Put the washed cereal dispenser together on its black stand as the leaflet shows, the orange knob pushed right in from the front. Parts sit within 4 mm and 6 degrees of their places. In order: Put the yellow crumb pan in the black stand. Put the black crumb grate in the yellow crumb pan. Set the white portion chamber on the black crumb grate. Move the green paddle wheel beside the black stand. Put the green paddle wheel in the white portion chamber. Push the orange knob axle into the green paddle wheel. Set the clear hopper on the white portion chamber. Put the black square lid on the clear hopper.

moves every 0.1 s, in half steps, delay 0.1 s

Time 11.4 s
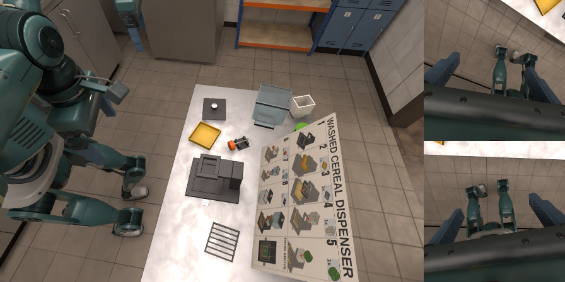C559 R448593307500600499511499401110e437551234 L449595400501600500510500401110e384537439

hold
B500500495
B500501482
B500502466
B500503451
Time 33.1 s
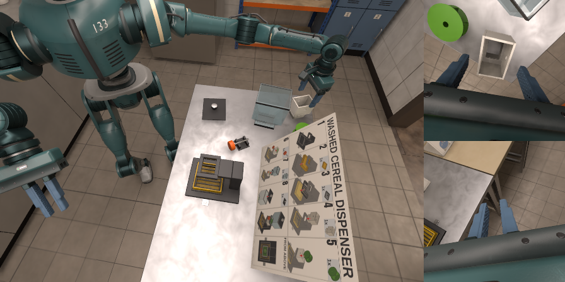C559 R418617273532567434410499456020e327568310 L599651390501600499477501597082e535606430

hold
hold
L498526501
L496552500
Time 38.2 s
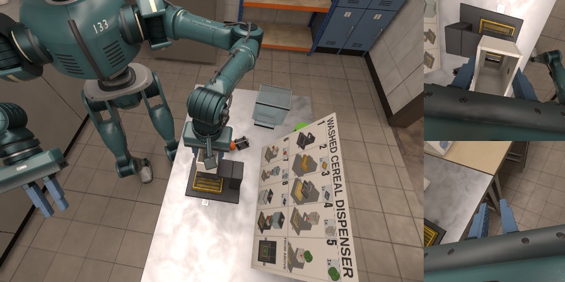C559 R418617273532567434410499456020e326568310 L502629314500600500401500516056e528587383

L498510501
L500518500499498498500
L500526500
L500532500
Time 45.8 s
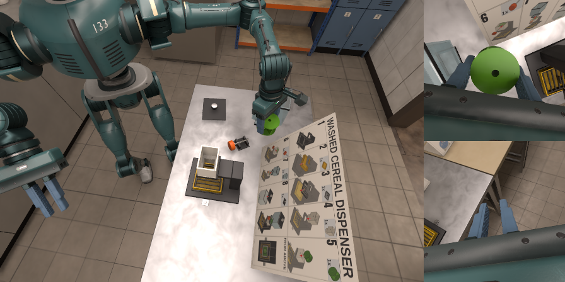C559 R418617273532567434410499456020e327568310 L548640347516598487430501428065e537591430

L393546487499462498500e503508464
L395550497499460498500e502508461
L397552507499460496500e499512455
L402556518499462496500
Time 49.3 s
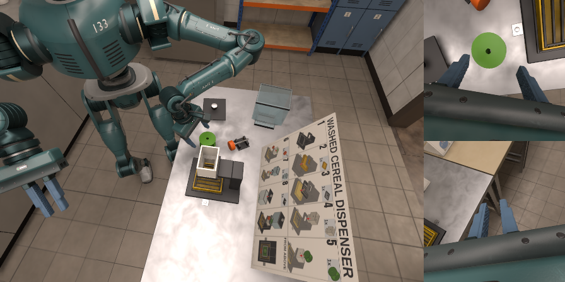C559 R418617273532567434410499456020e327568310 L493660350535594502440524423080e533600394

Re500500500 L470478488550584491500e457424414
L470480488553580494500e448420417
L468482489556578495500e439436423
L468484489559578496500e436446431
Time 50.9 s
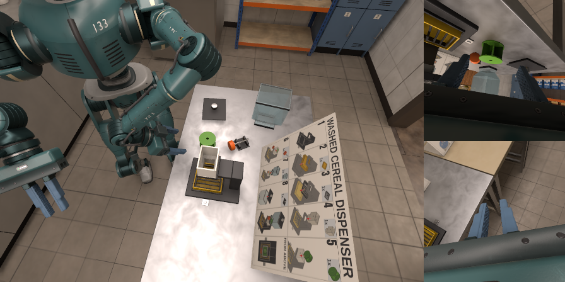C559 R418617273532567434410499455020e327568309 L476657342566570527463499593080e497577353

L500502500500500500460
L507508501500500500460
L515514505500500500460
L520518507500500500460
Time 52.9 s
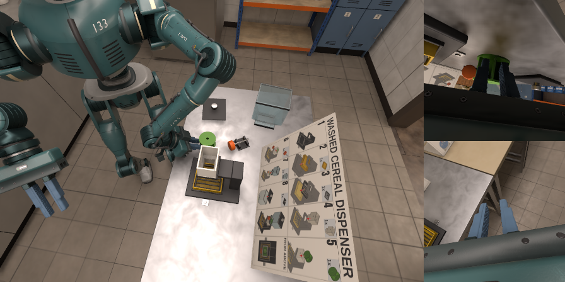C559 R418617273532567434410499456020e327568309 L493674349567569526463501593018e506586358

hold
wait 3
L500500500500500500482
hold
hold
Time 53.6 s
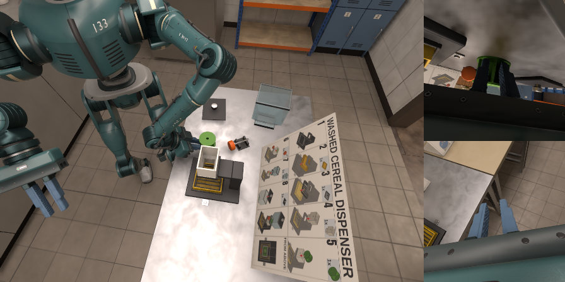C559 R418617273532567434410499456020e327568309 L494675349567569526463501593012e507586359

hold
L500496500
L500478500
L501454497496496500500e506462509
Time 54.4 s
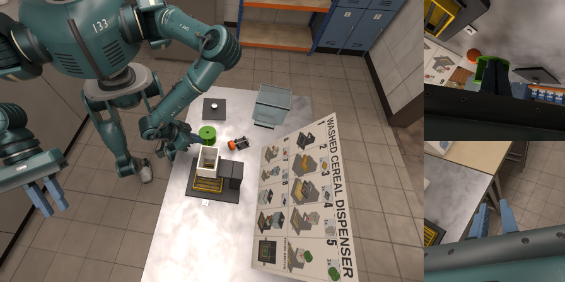C559 R418617273532567434410499455020e327568309 L495661348568570521453520586002e510576363

L511430478428452488500
L511432478426452488500e515458533
L511436478426452493500e514458535
L510436477425450495500
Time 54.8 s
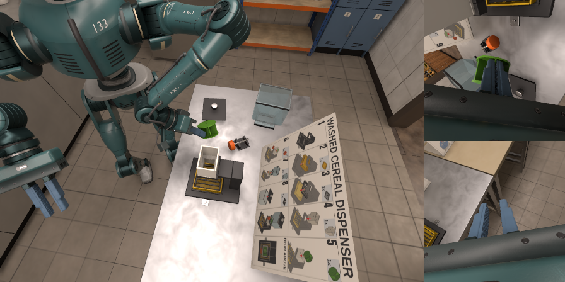C559 R418617273532567434410499455020e327568309 L497643342570571504432565535002e515564372

L511436478426450499500
L511436478426452504500
L510436477425452506500
L509438475425452511500
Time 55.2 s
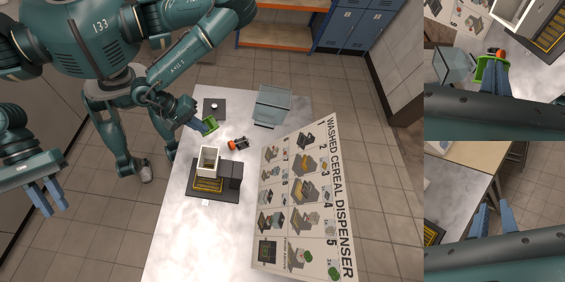C559 R418617273532567434410499455020e327568310 L500629337570571489430565469002e519559381

L509440473426452514500e515486537
L510442470425450517500e513488533
L510448466424452520500e513498527
L510456461425454523500e516504524
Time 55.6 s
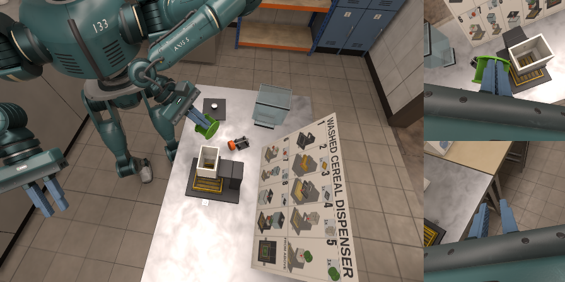C559 R418617273532567434410499455020e327568310 L501617332569569477443531423002e522557387

L510468455431456526500
L509484451437460525500
L507500452447468523500
L505510459458476519500
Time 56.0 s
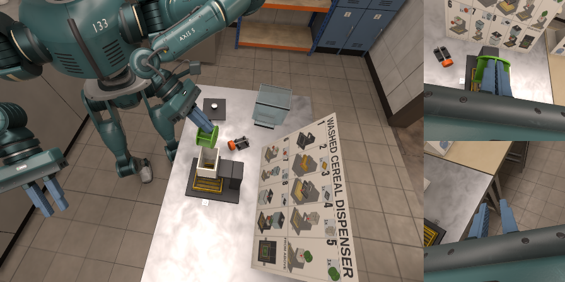C559 R418617273532567434410499456020e327568309 L503610323566566463472476407002e524559389

L503522475473486513500
L500528489488494507500
L499520498496498501500
L500508500
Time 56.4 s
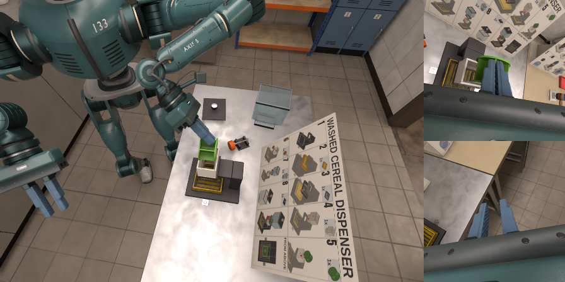C559 R418617273532567434410499456020e327568309 L504614317564564457488453412002e525564388

L500502500500500500500
hold
hold
L500502500500502500500
L498508501e501498502
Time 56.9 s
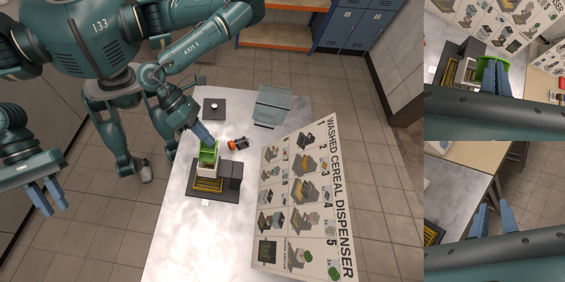C559 R418617273532567434410499456020e327568309 L504616317564564457488453413002e526565387

L499518503500502500500e500500500
L500522500
L500528500
L500534500
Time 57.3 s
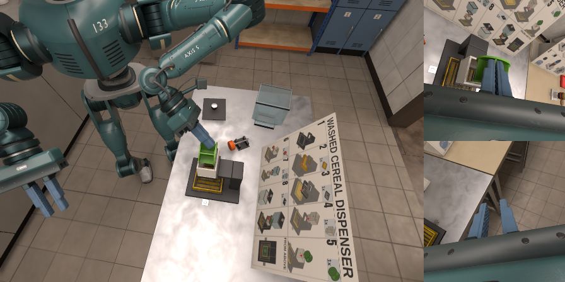C559 R418617273532567434410499456020e327568309 L504619317563564456487453413002e526565387

L500536500
L500534500
L500532500
L500528500
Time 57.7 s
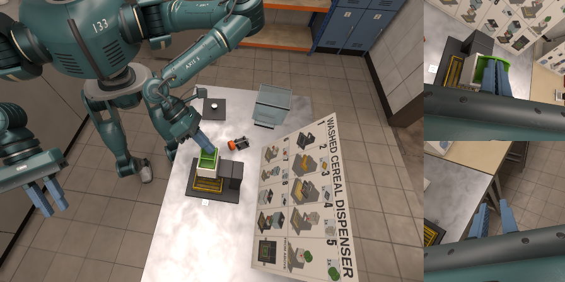C559 R418617273532567434410499456020e327568310 L504627317563564456487453413002e526569385

L498524501
L498518501e498502494
L500510500
hold
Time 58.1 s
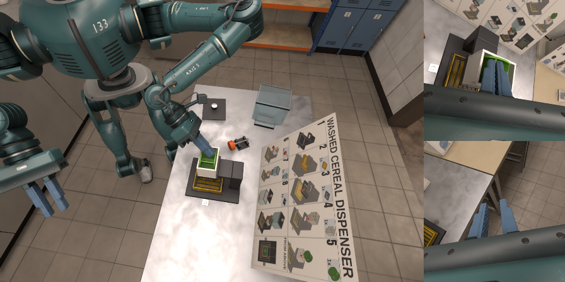C559 R418617273532567434410499456020e327568310 L504632317563564456487453413002e526571383

hold
L500502500500500500510
L498500501500500500508
hold
L497496503
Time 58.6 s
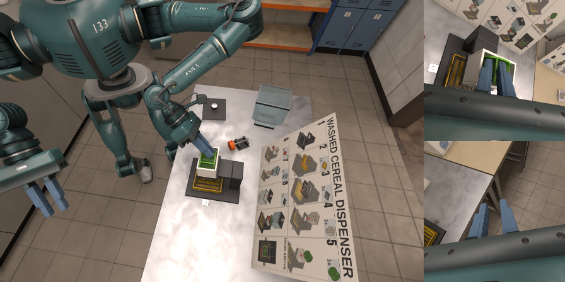C559 R418617273532567434410499456020e327568310 L504632317564563456487453413012e525571383

L488486509
L479476517501500502500
L483478526504498509500
L498488538507494517500
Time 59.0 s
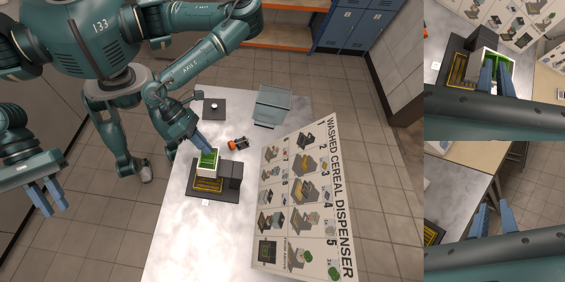C559 R418617273532567434410499456020e327568310 L501629319563564456487453413010e525570383

L520504550510490530500
L539520560515486543500e544520601
L554530565518482551500e539528614
L560536564521480554500
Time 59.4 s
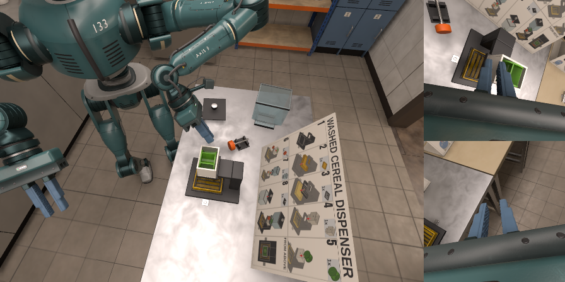C559 R418617273533567434410499455020e327568310 L505630329550579465503459409010e532572398

L561542562525478552500
L559548556526478550500
L550554545524480544500
L539558532520484535500
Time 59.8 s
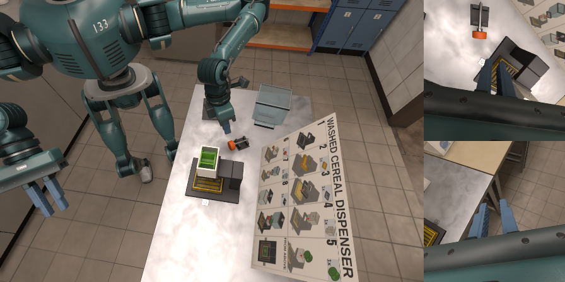C559 R418617273533567434410499455020e326568310 L520640344514598489532485407010e537582421

L523556519514490520500
L510550509507496508500
L503530503503498503500
hold
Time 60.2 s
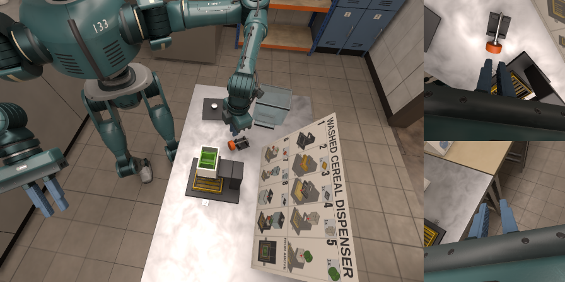C559 R418617273532567434410499456020e326568310 L524652348500600499539499408010e537585421

L500500500
hold
hold
hold
L500512500500500500540
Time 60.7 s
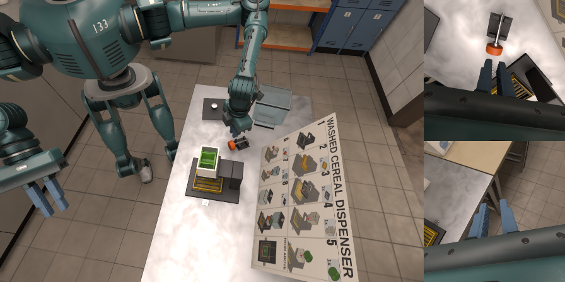C559 R418617273532567434410499456020e327568310 L524652348500600499540499408010e537585421

L500522500500500500540
L500528500500500500540
L500526500500500500540e500498494
L500526500500500500535
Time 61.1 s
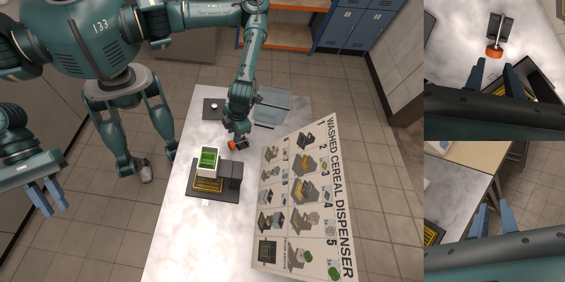C559 R418617273532567434410499456020e327568310 L524657348500600499540499408035e538586420

L499526498
L500528500
L500526500
L500524500
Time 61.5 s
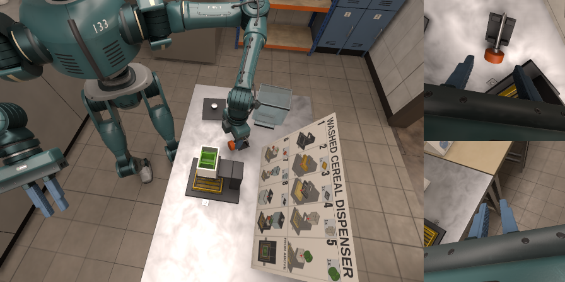C559 R418617273532567434410499456020e327568310 L524663347500600499540499408066e538587418

L500524500
L500526500
L500528500
L500526500
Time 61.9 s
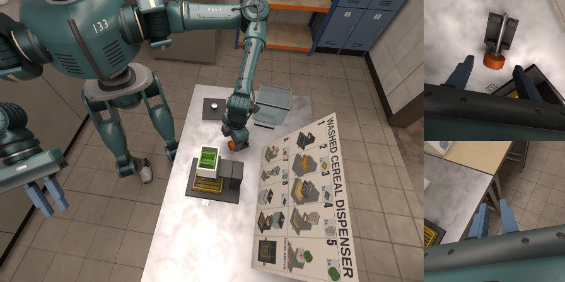C559 R418617273532567434410499456020e327568310 L524668347500600499540499408066e538588417

L500526500
L500526500
L500524500
L500514500
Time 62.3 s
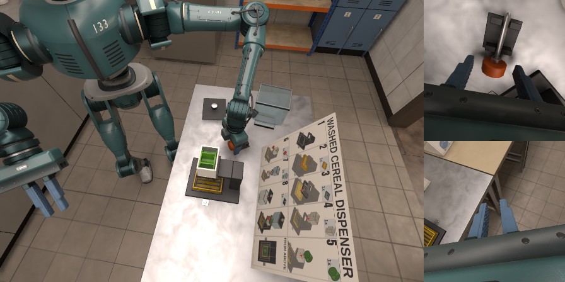C559 R418617273532567434410499456020e327568310 L524675347500600499540499408066e537590415

hold
hold
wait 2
L500500500500500500460
L500500500500500500460
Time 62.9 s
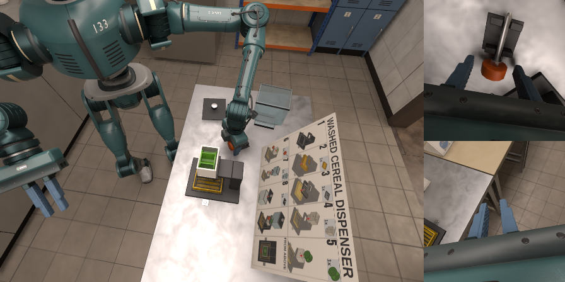C559 R418617273532567434410499456020e327568310 L524675347500600499540499408066e538590415

L500500500500500500460
L500500500500500500460
L500500500500500500460
L500500500500500500490
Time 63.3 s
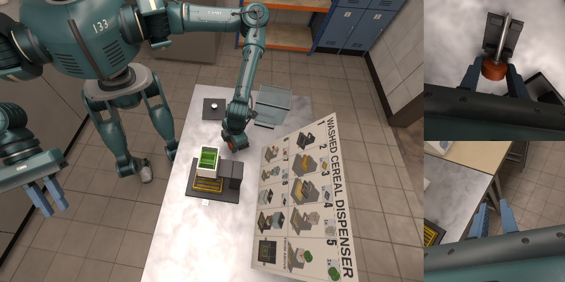C559 R418617273532567434410499456020e327568310 L524675347500600499540499408039e538590415

L500496500500500500490
L500478500500500500490
L497456499
L484438498500504500500e499478509
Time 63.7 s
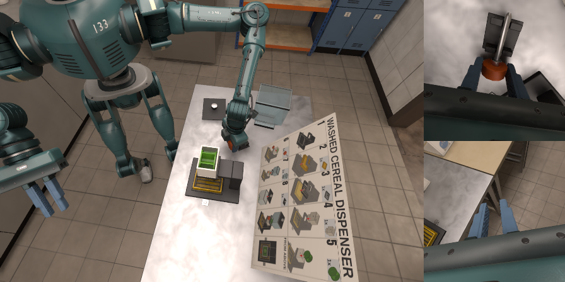C559 R418617273532567434410499456020e327568310 L524673347500600499540499408038e538589416

L465428494500510500500
L438432490500516500500
L414438485500522500500
L402446475500526500500
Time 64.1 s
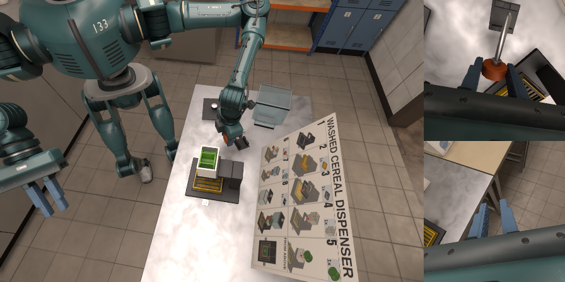C559 R418617273532567434410499456020e327568310 L516659346500600499533499406038e537585416

L396456466501528502500e485468424
L395466458501528502500
L396468451500528500500
L401470447501526502500
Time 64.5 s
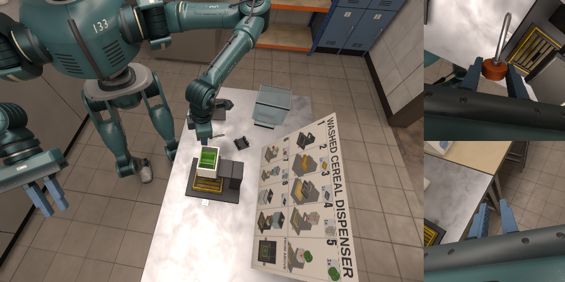C559 R418617273532567434410499456020e327568310 L494649339500600499513499401038e534579401

L412472442501524502500
L427472441498522501500
L446476446498520501500e458482439
L469482454499516503500
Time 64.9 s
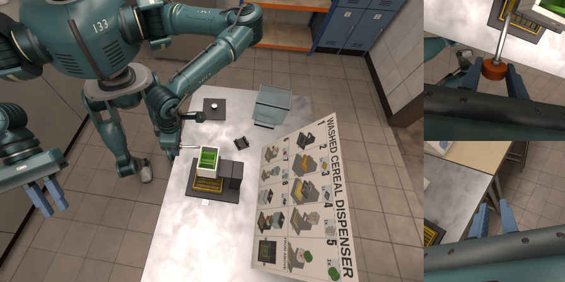C559 R418617273532568434410499456020e327568310 L474642327500600499494499400038e525575381

L489488461498510501500
L512498476500506500500
L528504489
L523502497
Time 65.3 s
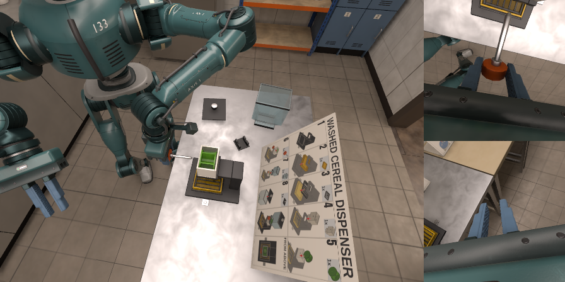C559 R418617273532567434410499456020e327568310 L471640319500600499485499401038e521574375

hold
hold
L500500500
hold
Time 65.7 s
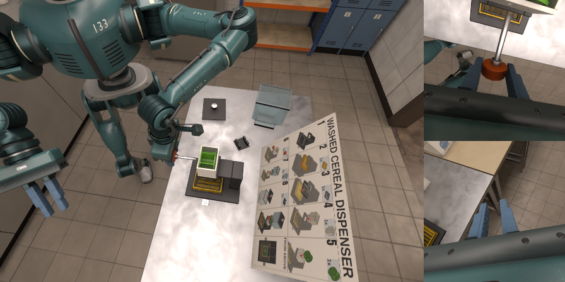C559 R418617273532567434410499456020e327568310 L474640318500600499485499401038e522574376

hold
hold
L498500501
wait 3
L503500501
L508500499
L516500498
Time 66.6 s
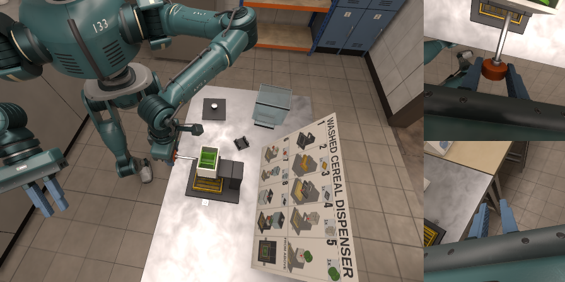C559 R418617273532567434410499456020e327568310 L475640318500600499485499401038e522574376

L523500497
L530500494
L535500495
L536500494
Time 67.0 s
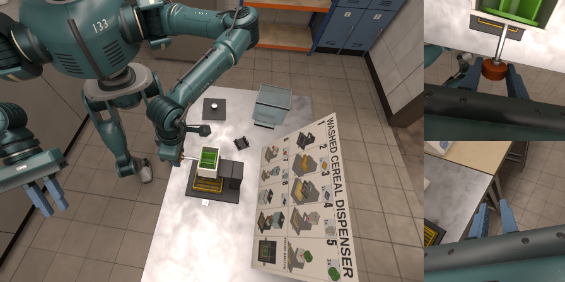C559 R418617273532567434410499456020e327568310 L480640317500600499485499401038e523575378

L535500495
L535500495
L531500496499502498500
L525500497
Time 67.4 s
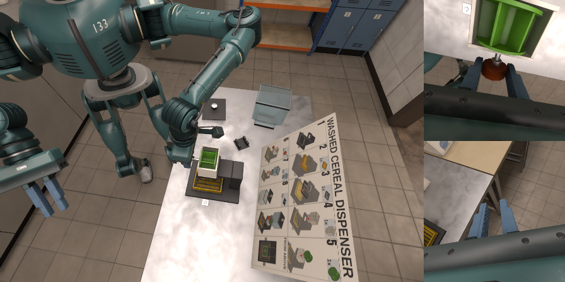C559 R418617273532567434410499455020e327568310 L488640316500600499485499401038e526576381

L518500497
L510500498
L504500499
hold
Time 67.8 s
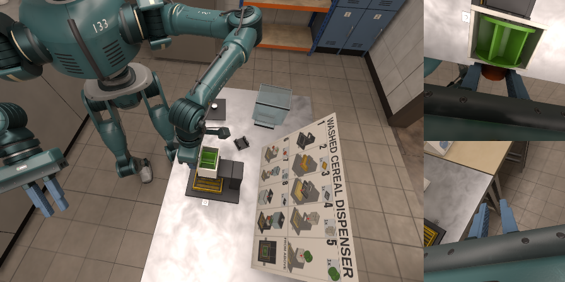C559 R418617273532567434410499456020e327568310 L491640316500600499484499401038e526576382

hold
L500498500500500500540
L498498501500500500540
L498498501500500500540
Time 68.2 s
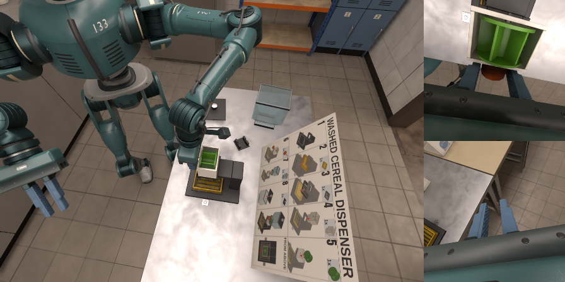C559 R418617273532567434410499456020e327568310 L491640316500600499484499401052e526576382

L498494501500500500540e498490501
L496478500500500500540
L493462503500500500540
L503454514499500498500
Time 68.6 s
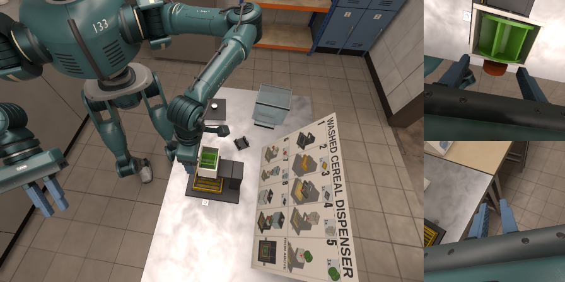C559 R418617273532567434410499456020e327568310 L490635316500600499484499401088e526574382

L522456528498502494500
L549462547496504489500
L573470564496504484500
L588482575497504482500e533498593
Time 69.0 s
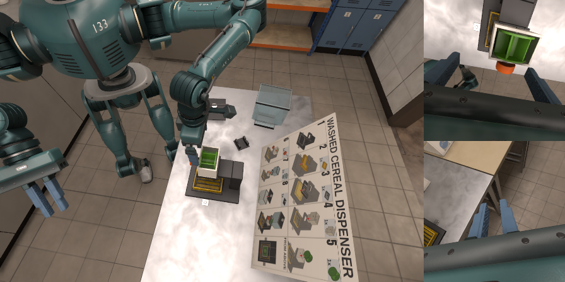C559 R418617273533567434410499455020e327568310 L497627324507600497483498402110e529571390

L595490581497506482500
L594498585496506480500
L593506588496504480500
L591510588496504480500
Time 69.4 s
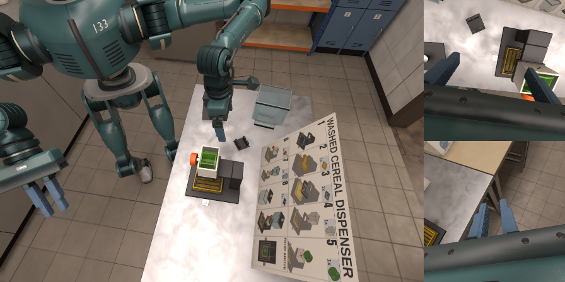C559 R418617273533567434410499455020e326568310 L517626342521598493478497402110e535574412

L589512587496506480500
L588510590498506479500
L585506593498504479500
L579502591496504480500
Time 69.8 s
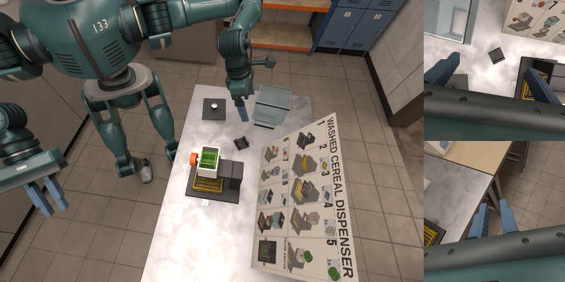C559 R418617273533567434410499455020e326568310 L537628362534593489474498403110e536586437

L572502588497504482500e458564599
L563506576498504484500e456558578
L552510559499502487500e462546556
L539520532501500491500
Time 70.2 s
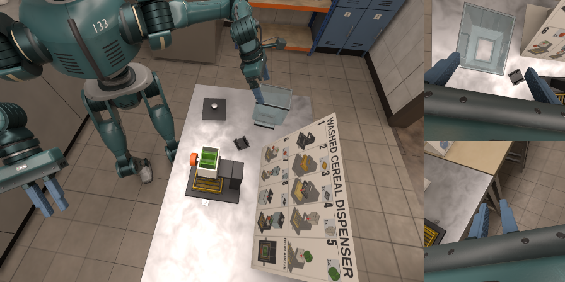C559 R418617274533567434410499455020e326568310 L553629381546587485471499404110e525602461

L529528512500500496500
L516522502
hold
L500500500
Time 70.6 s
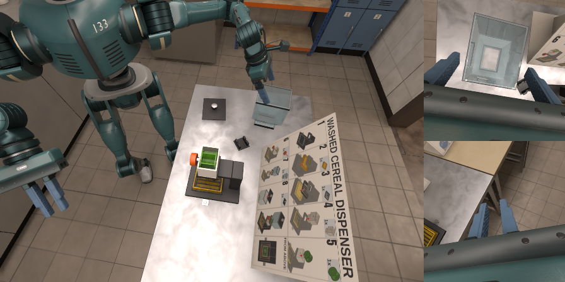C559 R418617273532567434410499456020e327568310 L557633383548586485471500404110e523603464

hold
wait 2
L511518496
L521536494498500501500
L525544492
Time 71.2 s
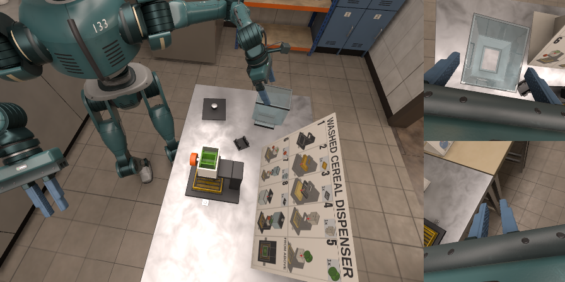C559 R418617273532567434410499456020e327568310 L559637382548587485471499404110e523602464

L523544493
L519536494
L516526496
L509514496
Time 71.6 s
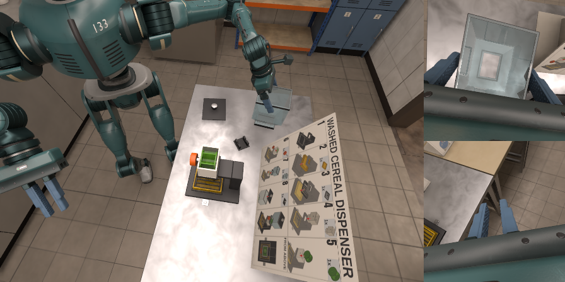C559 R418617273532567434410499456020e327568310 L564645381548587485471499404110e524601463

hold
L500500500
hold
L500500500500500500460
L500500500500500500460
